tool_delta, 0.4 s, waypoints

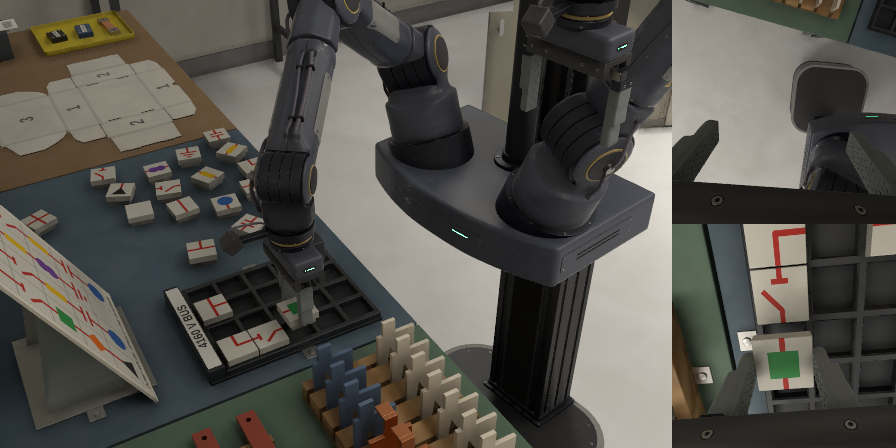R -86 785 912, 1 100 0, -47 1 88, 47. L 262 456 860, 0 100 0, -60 0 80, 110. Base. Camera 850, -2 57 82, 100 4 0

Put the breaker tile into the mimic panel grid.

R500501500500500498490 L500500500500500500500 B500500500
